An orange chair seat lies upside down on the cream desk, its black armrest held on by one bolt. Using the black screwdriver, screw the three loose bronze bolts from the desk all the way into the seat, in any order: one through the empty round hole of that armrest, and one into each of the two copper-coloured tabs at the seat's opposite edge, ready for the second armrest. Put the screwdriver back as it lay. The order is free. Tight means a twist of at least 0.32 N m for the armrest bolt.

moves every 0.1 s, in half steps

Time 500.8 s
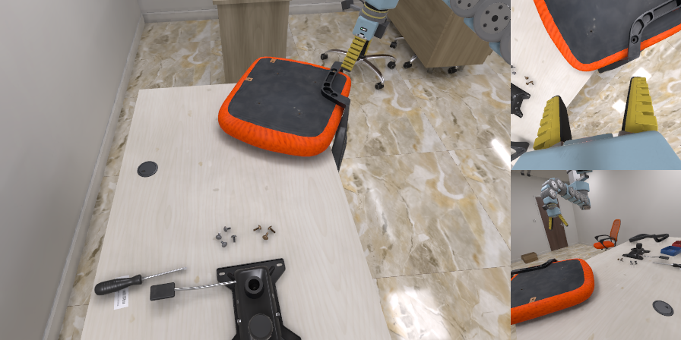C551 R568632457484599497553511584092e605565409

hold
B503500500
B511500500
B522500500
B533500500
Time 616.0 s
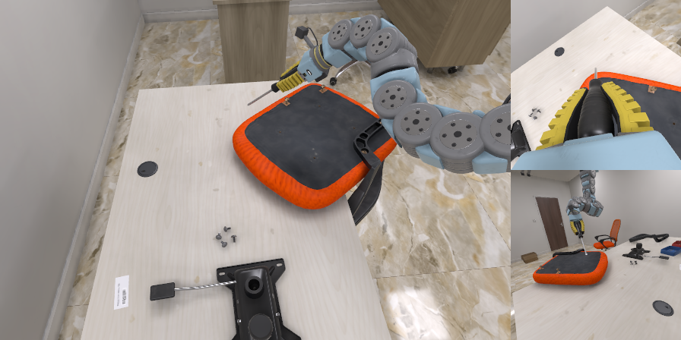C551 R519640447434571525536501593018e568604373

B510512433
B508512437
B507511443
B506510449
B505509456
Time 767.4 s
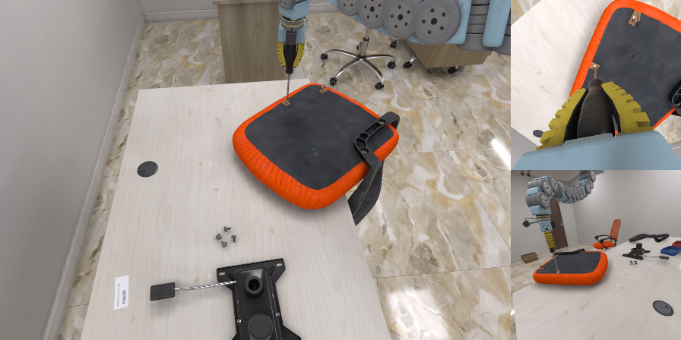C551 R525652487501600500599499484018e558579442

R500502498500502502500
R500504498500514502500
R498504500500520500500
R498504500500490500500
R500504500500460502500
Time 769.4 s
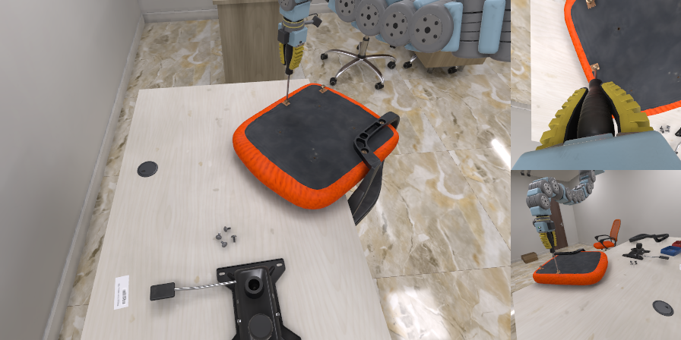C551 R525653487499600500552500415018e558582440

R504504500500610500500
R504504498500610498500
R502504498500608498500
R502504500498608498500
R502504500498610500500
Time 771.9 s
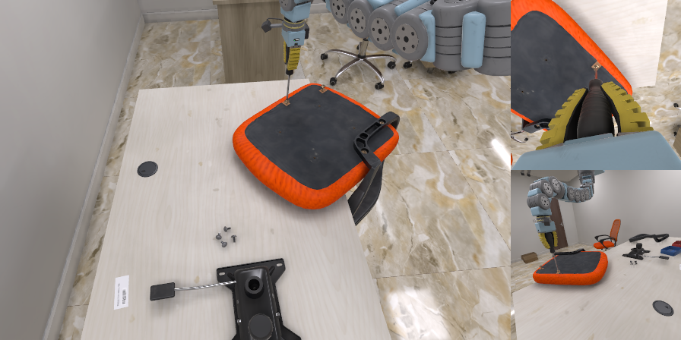C551 R526653487499600501480499598018e554580437

R500504500498588498500
R500504496500574498500
R500504496502534498500
hold
R502504498500500500500
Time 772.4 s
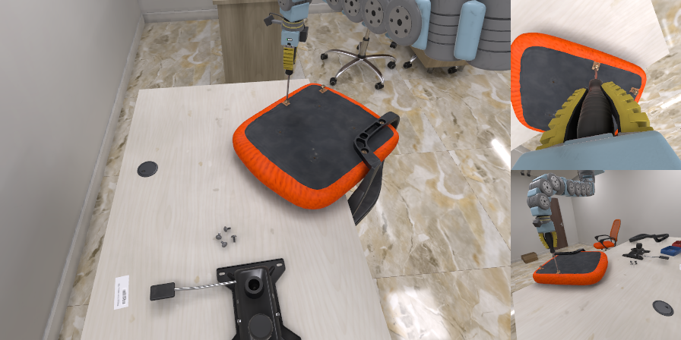C551 R525653487500600500528500596018e550573437

hold
hold
R502502500500490500500
R502496500500478500500e508516503
R500494500498478500500
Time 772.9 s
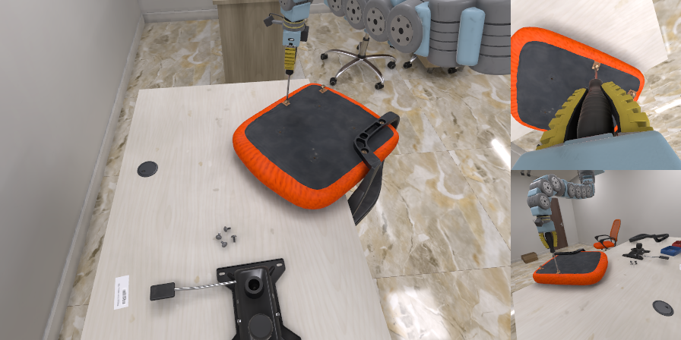C551 R526652487500600500518500598018e551575437

R500494500498488498500
R500496500500468500500
R500496500500424500500
R500500502500396500500
R498500502500390500500
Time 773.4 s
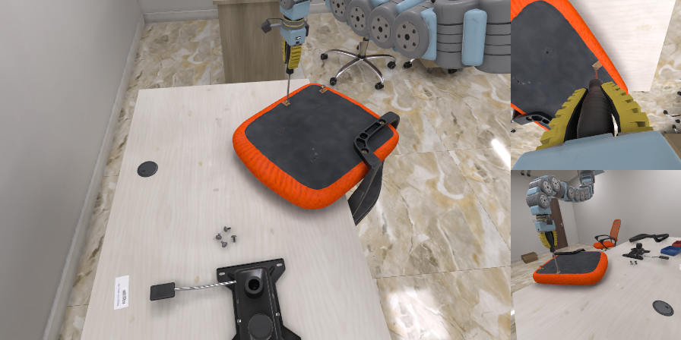C551 R526652487500600500457500590018e554579438

R500498502500390500500
R500498504500390500500
R502500502500390500500
R500502498498392500500
R502502500498394500500
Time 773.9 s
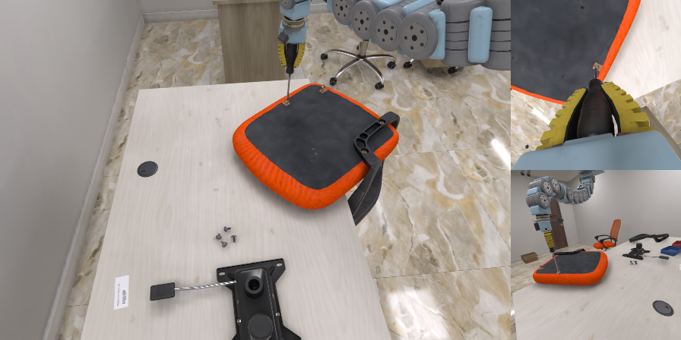C551 R526652487500600500402500518018e556581439

R498498502500396500500
R500500500500396500500
R500500500500394500500
R502500502500394500500
R500500500500396500500
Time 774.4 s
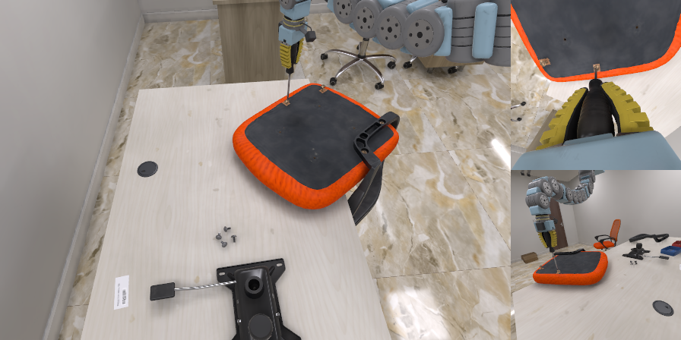C551 R526652488500600500433500425018e557582440

R498498502500396500500
R498498502500394500500
R500498502500394500500
R502500498500394500500
R500500500500396500500
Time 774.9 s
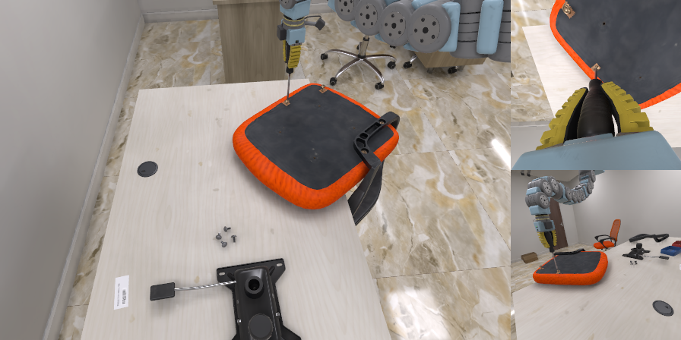C551 R526652488500600500538500407018e557581441

R500502500500392500500
R500500502500390500500
R500500500500390500500
R498500502500398502500e504498502
R500500500500436502500
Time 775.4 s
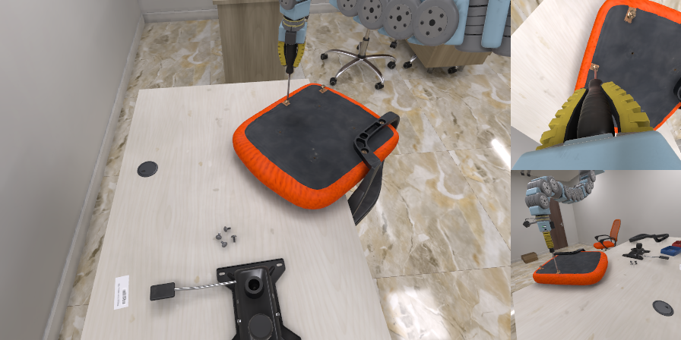C551 R526652488500600500597500475018e558579442

hold
hold
hold
R496500500
R494500499
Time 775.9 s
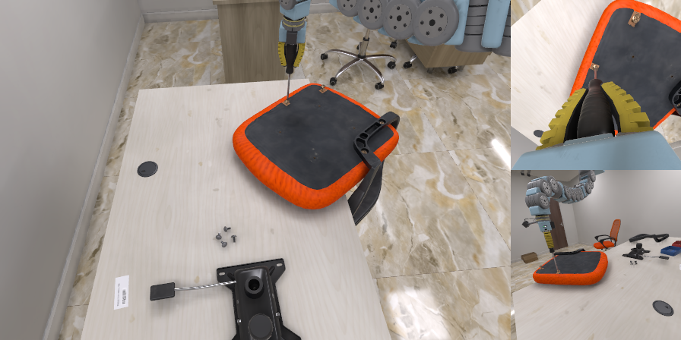C551 R526652488500600500599500484018e558579442

hold
hold
hold
hold
R502500498
R502502498
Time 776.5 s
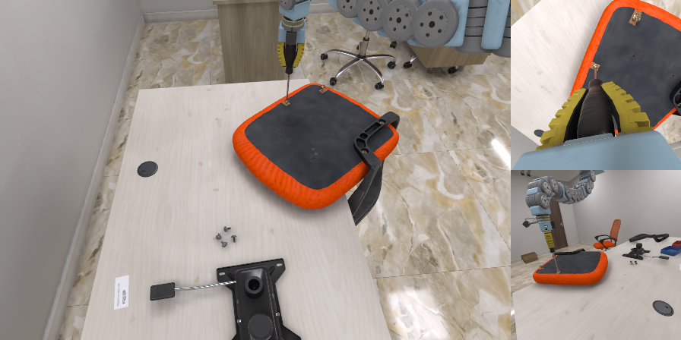C551 R525652487500600500599500484018e558580441

R500504500
hold
hold
hold
R500502500
hold
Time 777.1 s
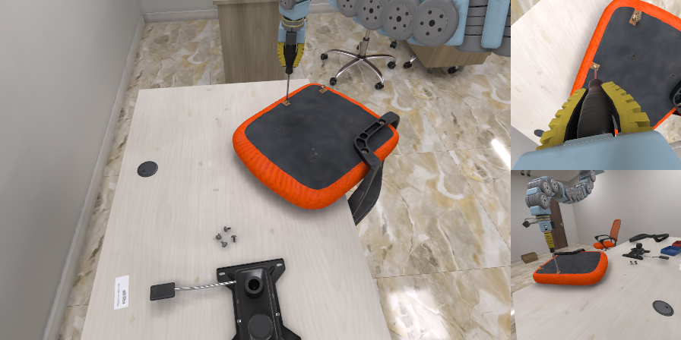C551 R525652487500600500599500484018e558580442

R502502502
hold
hold
hold
R498500502
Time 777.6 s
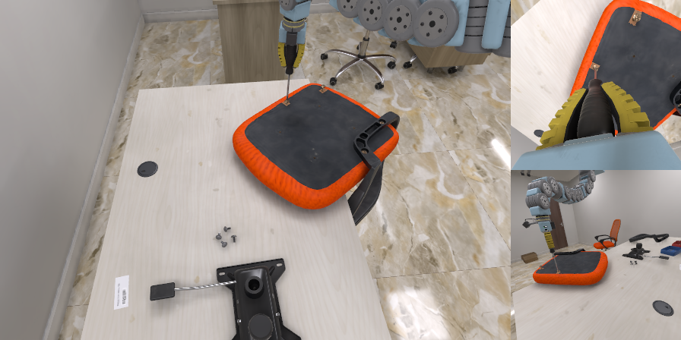C551 R526653488500600500599500484018e559580442

hold
R500498502502498500500
hold
R500500500
hold
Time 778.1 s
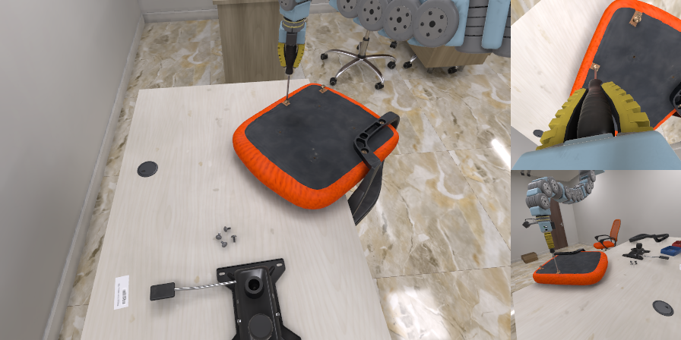C551 R526653488500600500599500485018e558580441

R500502500
R500504502500508500500
R500504500500546500500
R502504498500588500500
R502504498502606500500
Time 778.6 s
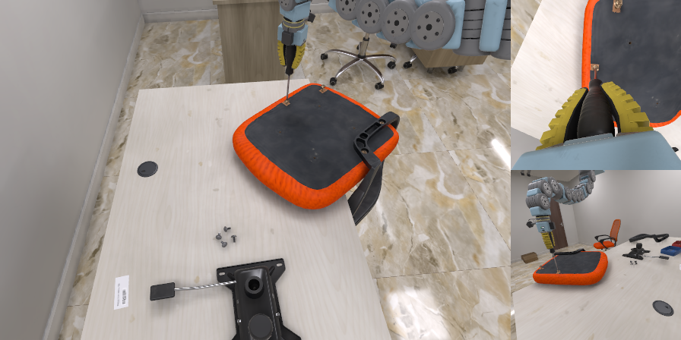C551 R526653487499600500582501443018e558581441

R502504500500608500500
R504504498500608500500
R504504496502608500500
R502504498500608498500
R502504500498608498500
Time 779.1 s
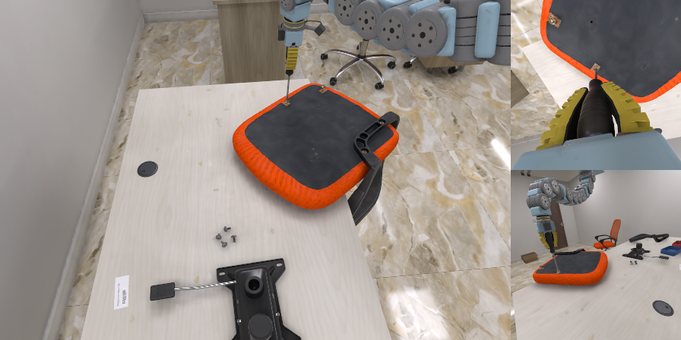C551 R526653487499600500492500400018e557583440

R502504498500610500500
R504504498500610498500
R502504498500608498500
R502504500500608498500
R504504498500608500500
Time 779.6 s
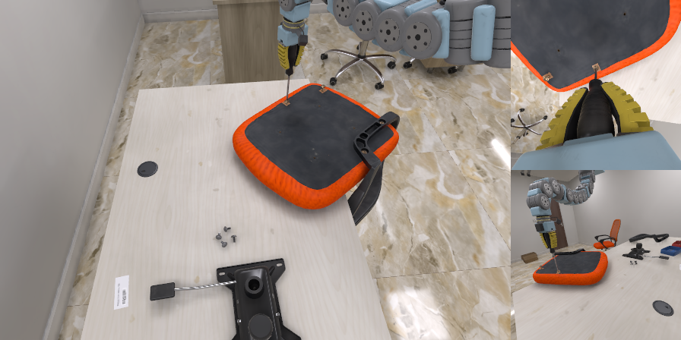C551 R526653487499600500410500457018e557583439

R504504498500608500500
R502504498500610498500
R502504500500610498500
R502504500500608498500
R504504500500608500500
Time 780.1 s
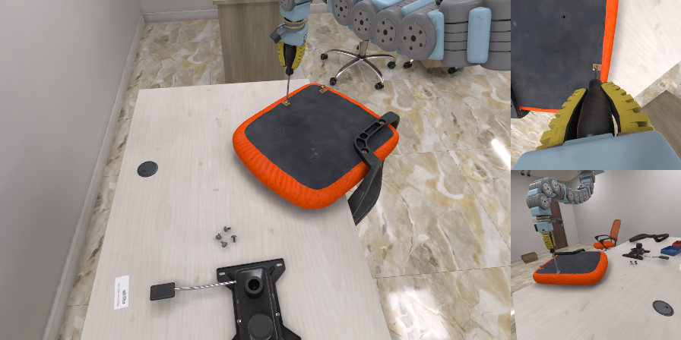C551 R526653487499600500418499557018e556582439

R504504498500608498500
R502504498500608498500
R502504498500610498500e481480492
R502504498500612498500
R502504498500606498500
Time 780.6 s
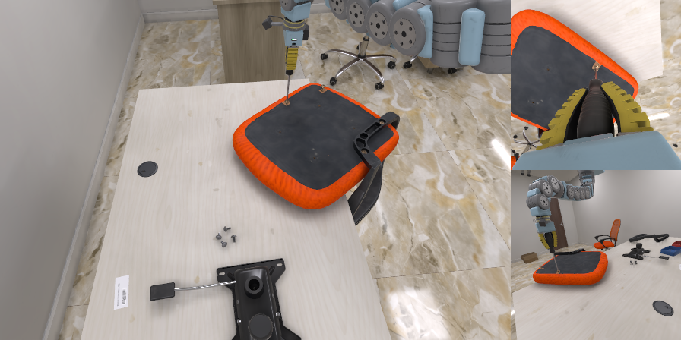C551 R526653488499600500509500600018e553578438

R502504498500564498500
R502504496502522496500
hold
hold
R504500500500486498500
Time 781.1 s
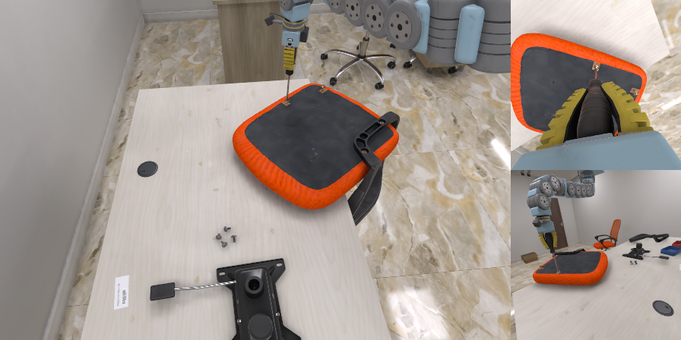C551 R526653487499600500528500596018e551574437

R504496498500474498500
R502492500500480498500
R502494500500486498500
R500496502500452498500
R498498502500410500500
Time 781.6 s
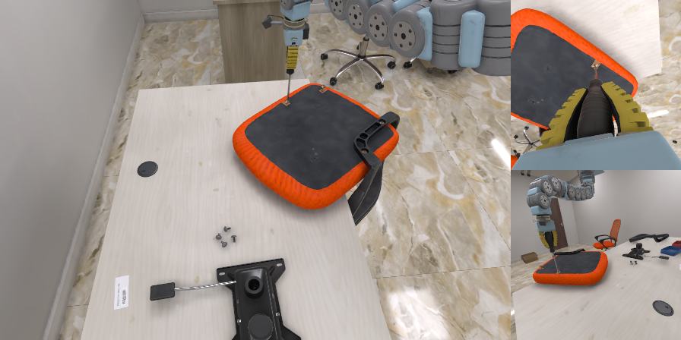C551 R526652487500600501490499600018e553577437

R498498500498392500500
R500500500498390500500
R498498504500390500500
R500500502500390500500
R500502500500390500500
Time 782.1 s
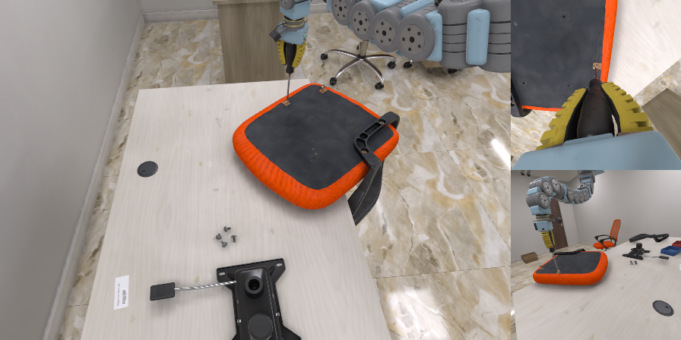C551 R526652488500600501408500540018e555581439

R500500500498394500500
R500500500498394500500
R500500502500394500500
R500500500500396500500
R498500500500396500500
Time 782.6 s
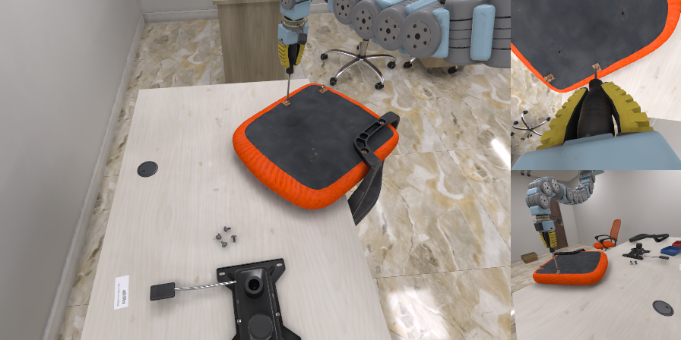C551 R526652488500600500418500443018e556582440

R500498502500394500500
R500498500500394500500
R500500500500396500500
R498500500500394500500
R500500502500394500500
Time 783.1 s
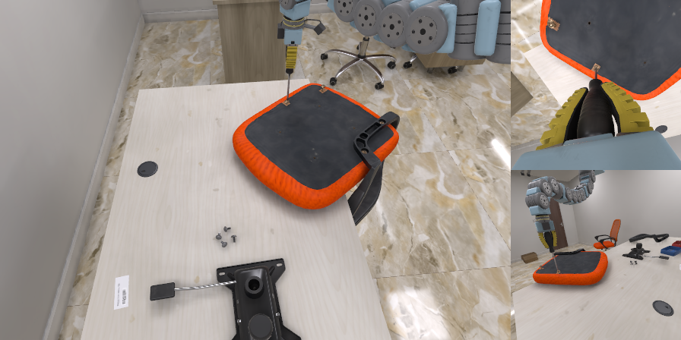C551 R526652488500600500506500400018e557581441

R500500502500396500500
R500500500500394500500
R500500500500390500500
R500500502500390502500
R500500502500390502500
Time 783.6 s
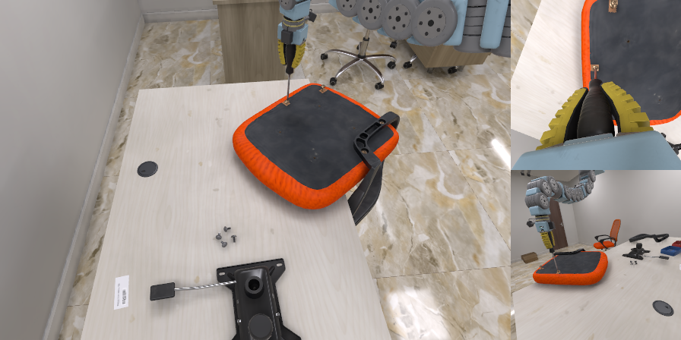C551 R526652488500600500589500455018e558580442

R500500500502412502500
R500500498500456500500
R500500498500488500500
hold
hold
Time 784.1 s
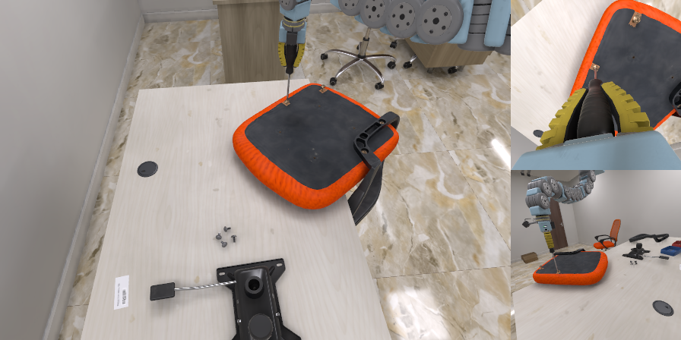C551 R526652488500600500599500484018e559579442

hold
R498500500
R498500498
hold
hold
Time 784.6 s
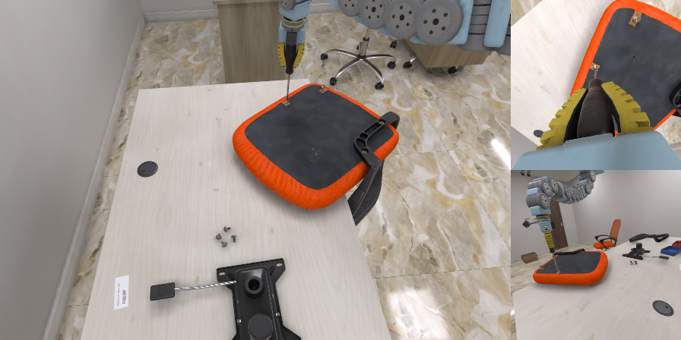C551 R526652488500600500599500484018e559579442

hold
R498500498
hold
R500502498
R500504500
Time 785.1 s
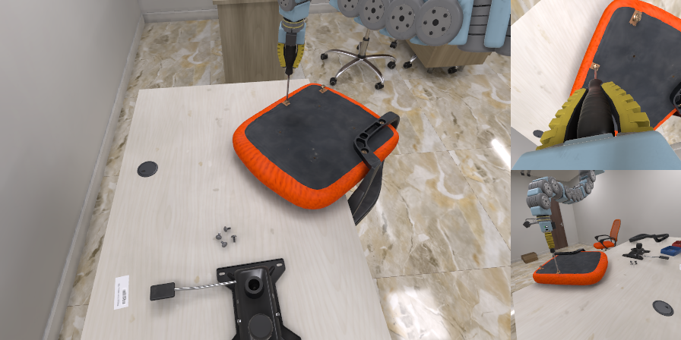C551 R525653487500600500599500484018e559580441

hold
hold
hold
R500502500
R500504500500506500500
R502504500500546500500
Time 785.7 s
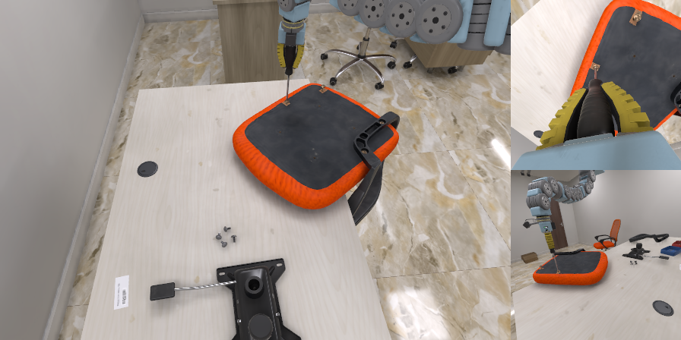C551 R525653487500600500599500483018e559579442

R504504500500588500500
R502504498500606500500
R502506500500608498500
R502504498500584498500
R504504498500554500500
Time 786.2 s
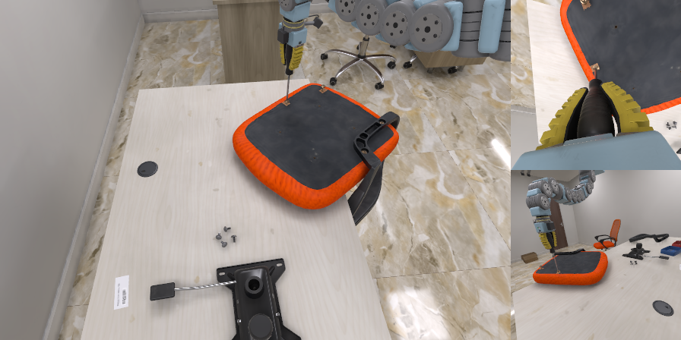C551 R526653487499600500550500413018e558582440

R504504498500540498500
R502504500500538498500
R504504500500536498500
R504504498500536498500
R504504498500552498500
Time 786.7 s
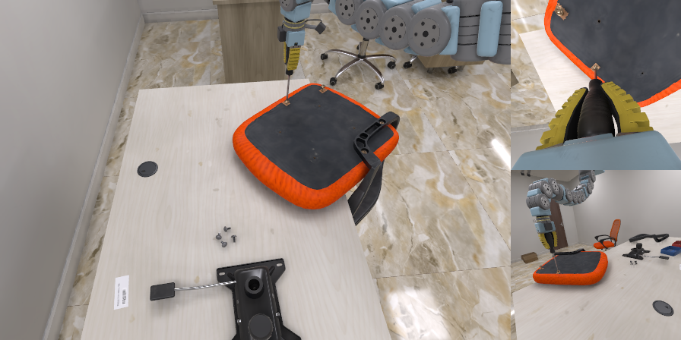C551 R526653487499600500515500401018e558583440

R504504498500582498500
R504504500498602498500
R502504500498608498500
R502504498498610498500
R504504498500608498500
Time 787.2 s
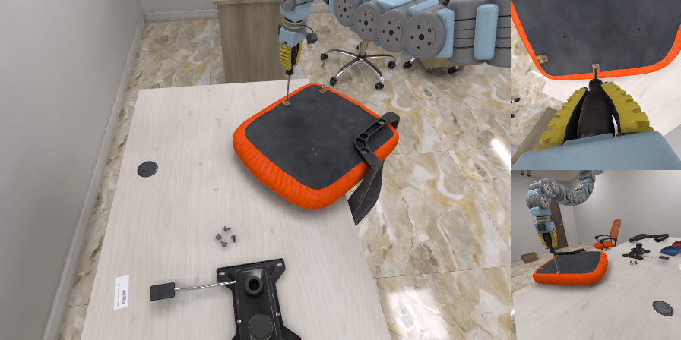C551 R526653487499600500430499429018e558584439

R504504498498608498500
R502504498498610498500
R502504498498608498500
R502504498498608498500
R502504498498610498500
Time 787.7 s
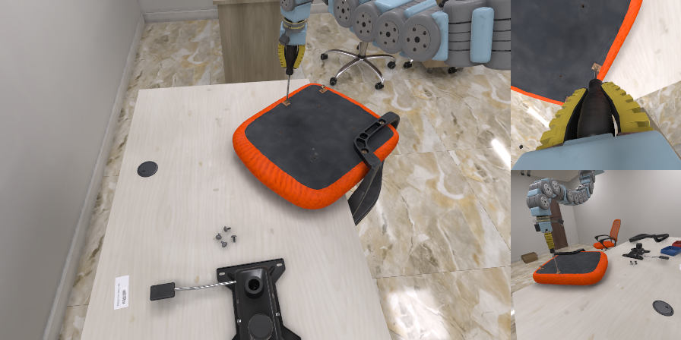C551 R526653487499600500401499514018e557583439

R504504498498608498500
R502506498498608498500e488486497
R502506498498610498500
R502504496500608498500
R504504496500610498500
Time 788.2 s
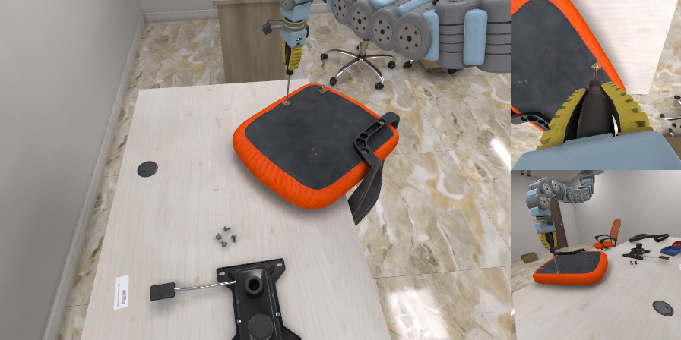C551 R526653487499600500473499596018e555581438

R502506498498610498500e477466497
R502504498498574498500
R499504494502528496500
hold
hold
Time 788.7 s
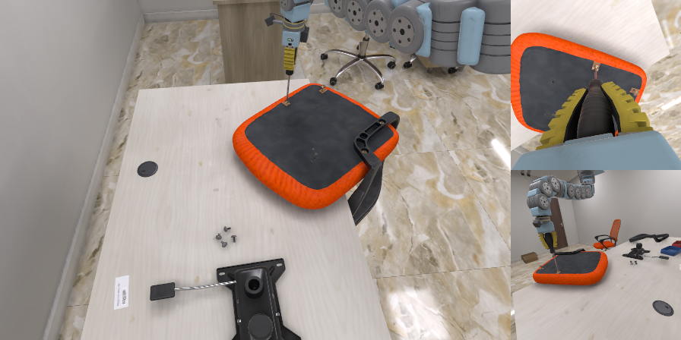C551 R526653487499600500528500596018e552576438

R504500498500486498500
R504496498500476498500
R502494500498482498500
R502492500498484498500
R500494500500450498500
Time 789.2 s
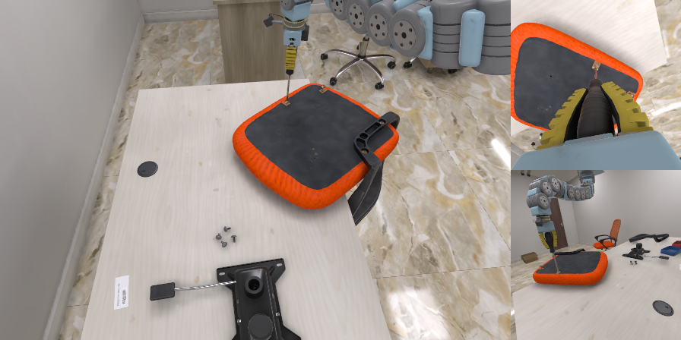C551 R526652487500600500513500599018e553578437

R500498500500410500500
R498498502500392500500
R498498504500390502500
R498500500500390500500
R502502500500390500500
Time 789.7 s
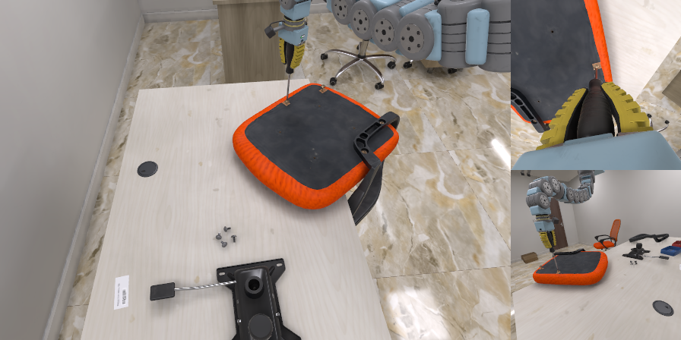C551 R526652487500600501425500567018e555581438

R500502498498390500500
R500500502500394500500
R498500500500396500500
R500500500500394500500
R500498502500394500500
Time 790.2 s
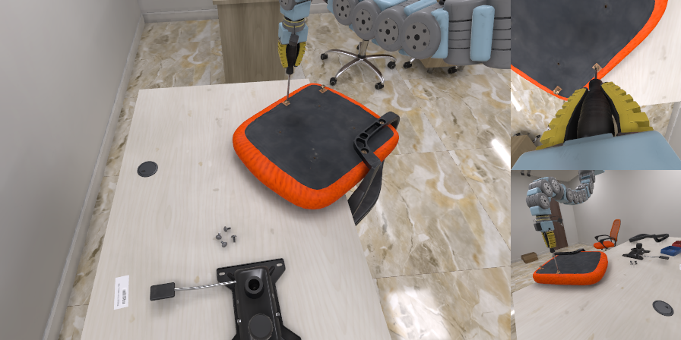C551 R526652487500600500402500480018e556582439

R500500502500396500500
R498500500500396500500
R500498500500394500500
R500498500500394500500
R500500500500394500500
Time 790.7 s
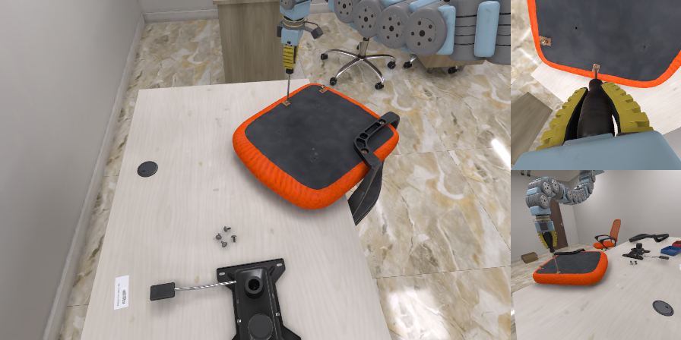C551 R526652488500600500476500403018e557582440

R500500500500394500500
R500500500500394500500
R500500502500394500500
R498500500500392500500
R500500502500390500500
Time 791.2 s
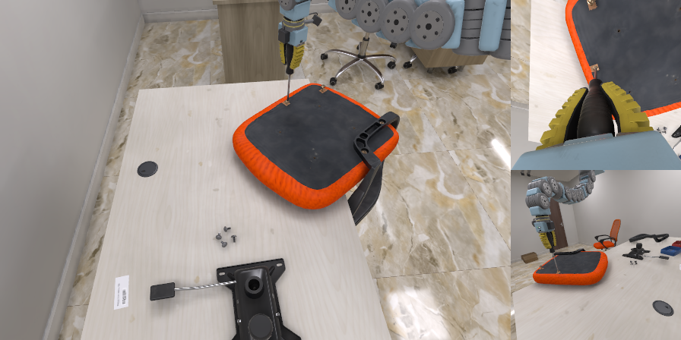C551 R526653488500600500571499429018e558580441

R500500500500390502500
R500500500500412502500e506502499
R500500500500456502500
R498500500500488500500
hold
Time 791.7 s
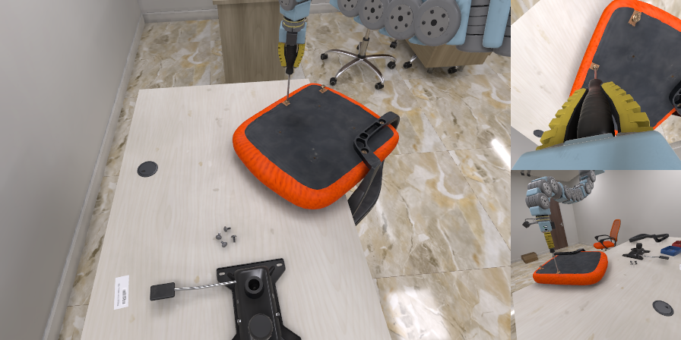C551 R526653487500600500599500484018e559579442

hold
R498500500
R496500500
hold
hold
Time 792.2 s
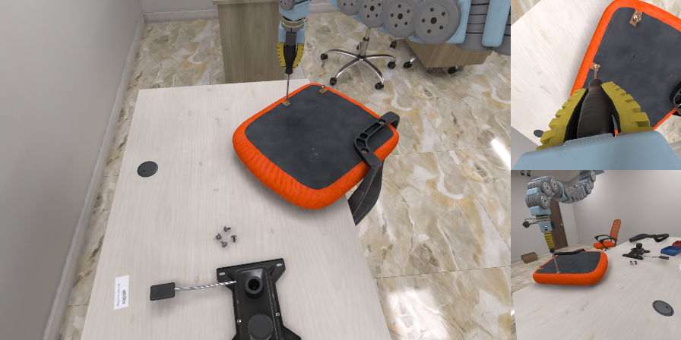C551 R525653488500600500599500484018e558579442

hold
R500500498
R500502498
hold
R500504500
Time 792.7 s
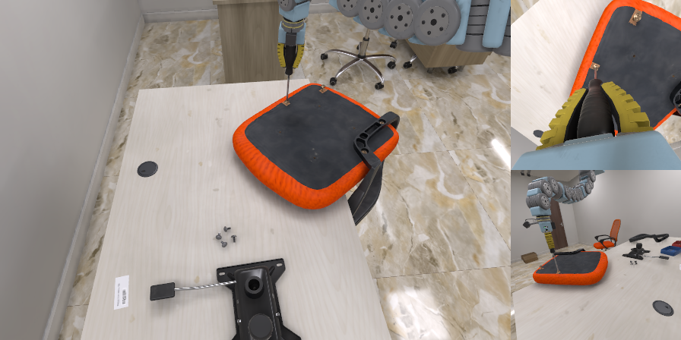C551 R525653487500600500599500484018e558579442

hold
hold
hold
R500502500
R500504500500506500500
R502504500500546500500
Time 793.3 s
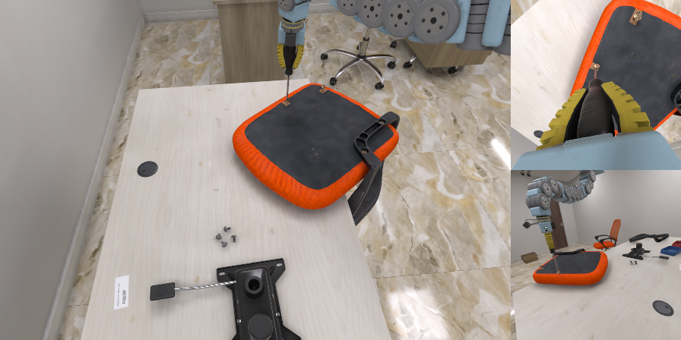C551 R525653487500600500598500482018e558579442

R504506498500588500500
R504506498502604500500
R502506498500608498500
R504506500500610498500
R506506497500610498500
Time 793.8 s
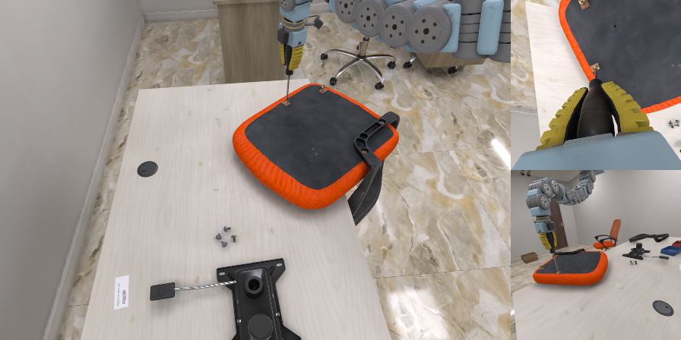C551 R526653487499600500543500410018e558583440

R506506497500588498500
R504506498500556498500
R504506498498542496500
R504506498500538496500
R504506498500536496500
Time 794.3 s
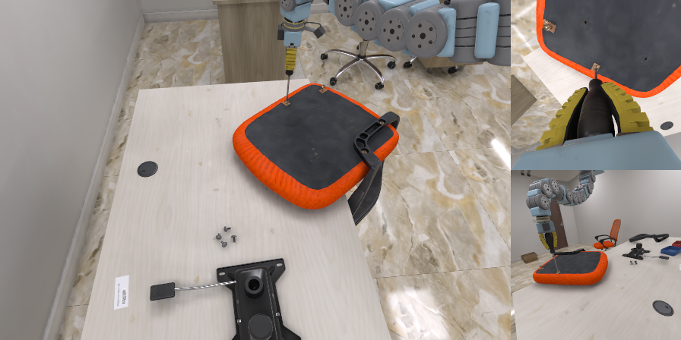C551 R526653487499600500486500401018e558584439

R504506498500536498500
R504506498498550498500
R504506498498580498500
R504506498498602498500
R504506496498608498500
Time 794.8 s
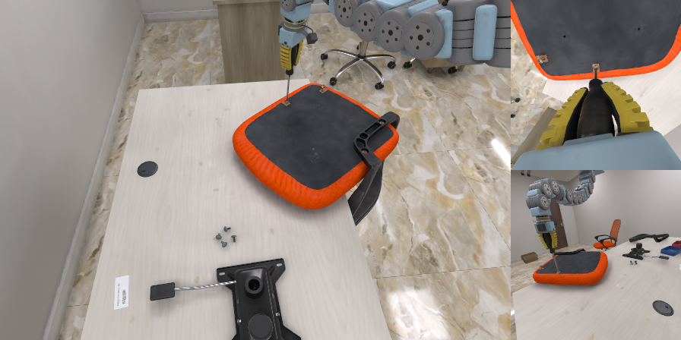C551 R526653488498600500430499429018e558584439

R504506496498608496500
R504506498498608498500
R504506496498610498500
R504506496498610498500
R502506498498608498500
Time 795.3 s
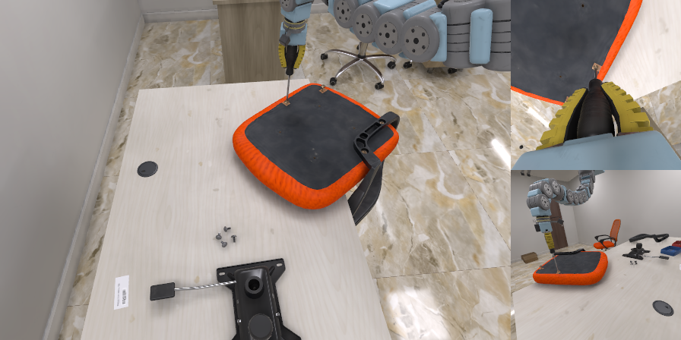C551 R526653488499600501403499525018e557584439

R502506496498608498500
R502506496500606498500
R502506496500582498500
R502506498498554498500
R504506498498540500500
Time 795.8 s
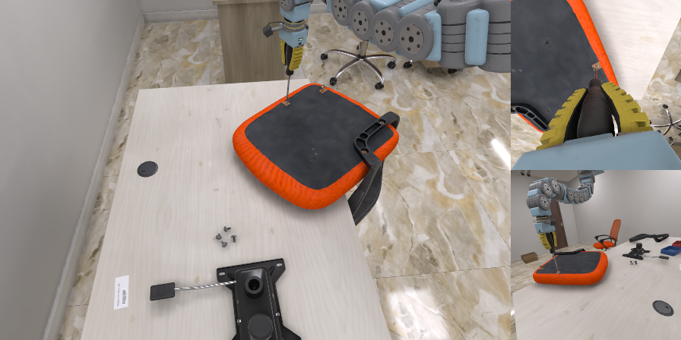C551 R526654488499600500453500588018e555582439

R504506496500536498500e493494495
R502506498500536498500
R502506498500538498500
R502506498500560498500
R502506498500590498500
